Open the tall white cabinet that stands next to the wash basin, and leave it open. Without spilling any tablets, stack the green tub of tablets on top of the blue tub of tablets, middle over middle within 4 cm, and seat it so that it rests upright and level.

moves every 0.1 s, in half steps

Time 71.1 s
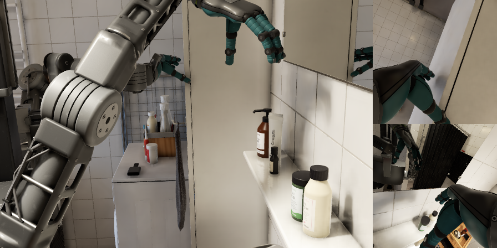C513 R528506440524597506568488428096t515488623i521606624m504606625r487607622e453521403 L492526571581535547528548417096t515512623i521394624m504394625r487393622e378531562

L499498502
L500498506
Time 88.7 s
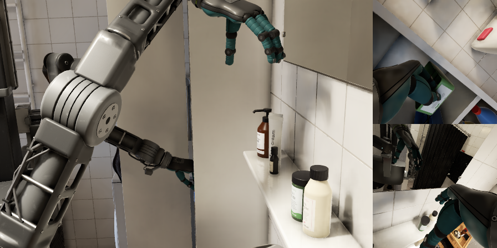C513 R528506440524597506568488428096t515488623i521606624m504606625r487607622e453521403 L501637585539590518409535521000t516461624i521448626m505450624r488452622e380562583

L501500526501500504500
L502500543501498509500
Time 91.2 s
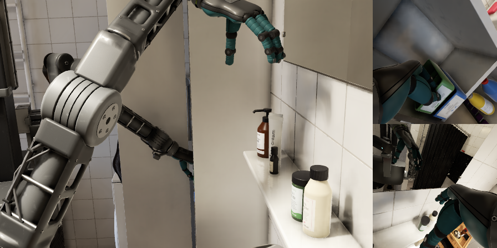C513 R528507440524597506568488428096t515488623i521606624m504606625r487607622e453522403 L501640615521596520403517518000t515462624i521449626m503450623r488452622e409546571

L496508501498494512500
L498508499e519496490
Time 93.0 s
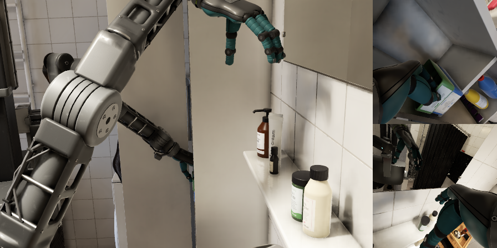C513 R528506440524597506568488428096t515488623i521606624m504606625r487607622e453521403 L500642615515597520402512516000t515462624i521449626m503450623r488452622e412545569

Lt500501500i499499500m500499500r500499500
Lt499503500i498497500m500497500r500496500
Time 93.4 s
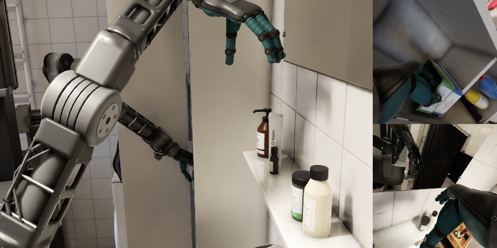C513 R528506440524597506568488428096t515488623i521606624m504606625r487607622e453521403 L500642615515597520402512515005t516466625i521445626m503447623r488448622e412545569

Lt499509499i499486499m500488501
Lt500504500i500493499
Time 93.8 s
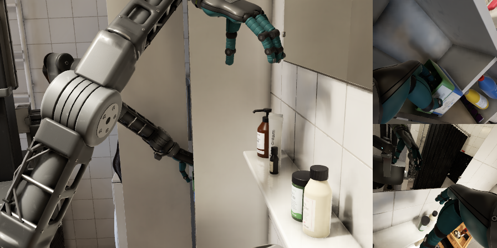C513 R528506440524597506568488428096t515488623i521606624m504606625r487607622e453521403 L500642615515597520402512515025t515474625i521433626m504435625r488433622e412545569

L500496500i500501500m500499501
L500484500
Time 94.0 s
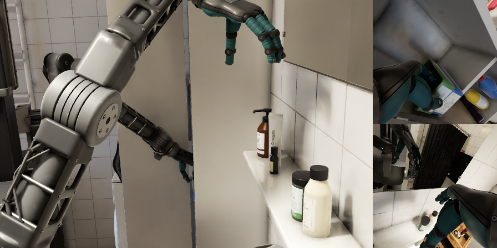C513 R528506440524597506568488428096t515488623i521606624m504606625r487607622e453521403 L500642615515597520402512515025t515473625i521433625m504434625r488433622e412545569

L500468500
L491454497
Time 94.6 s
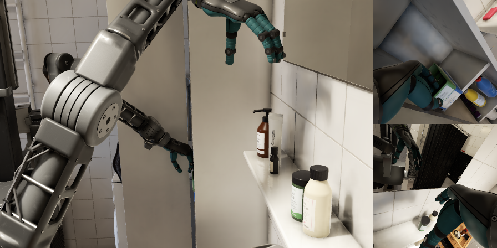C513 R528506440524597506568488428096t515488623i521606624m504606625r487607622e453522403 L492630613515597520402512515025t515473625i521434626m504434625r488433622e400536565

L419486484499500502500e431472486
L433488487e444478484
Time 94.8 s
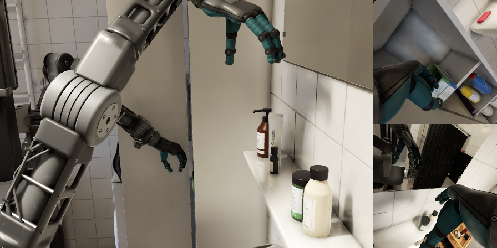C513 R528506440524597506568488428096t515488623i521606624m504606625r487607622e453521403 L480628611515597520402512515025t515473625i521434626m504434625r488433622e392533563

L445492489e457484485
L457494491e469486485
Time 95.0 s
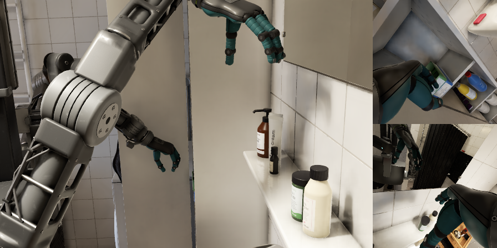C513 R528506440524597506568488428096t515488623i521606624m504606625r487607622e453521403 L474628610515597520402512515025t515473625i521434626m504434625r488433622e387531562

L470494494
L486496497
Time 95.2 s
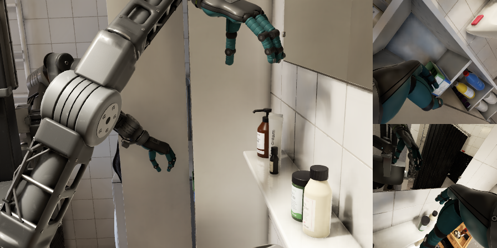C513 R528506440524597506568488428096t515488623i521606624m504606625r487607622e453521403 L471627609515597520402512515025t515473625i521434626m504434625r488433622e384530561

L494500500
hold
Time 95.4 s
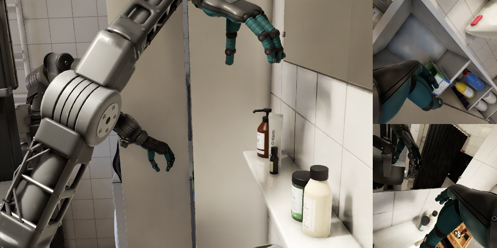C513 R528506440524597506568488428096t515488623i521606624m504606625r487607622e453521403 L470627609515597519402512515025t515473625i521434626m504434625r488433622e384530561

hold
hold
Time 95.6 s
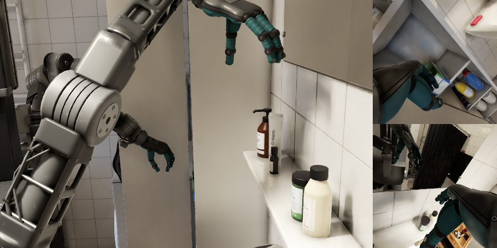C513 R528506440524597506568488428096t515488623i521606624m504606625r487607622e453521403 L470627609515597519402512515025t515473625i521434626m504434625r488433622e384530561

hold
hold
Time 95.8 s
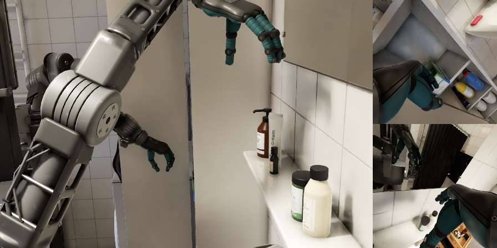C513 R528506440524597506568488428096t515488623i521606624m504606625r487607622e453521403 L470627609515597519402512515025t515473625i521434626m504434625r488433622e384530561

hold
hold
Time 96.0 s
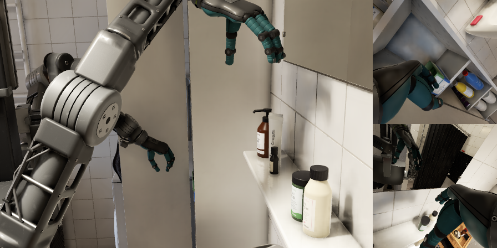C513 R528506440524597506568488428096t515488623i521606624m504606625r487607622e453521403 L470627609515597519402512515025t515473625i521434626m504434625r488433622e384530561

hold
hold
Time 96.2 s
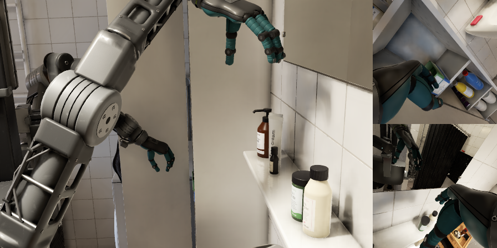C513 R528506440524597506568488428096t515488623i521606624m504606625r487607622e453521403 L470627609515597519402512515025t515473625i521434626m504434625r488433622e384530561

done
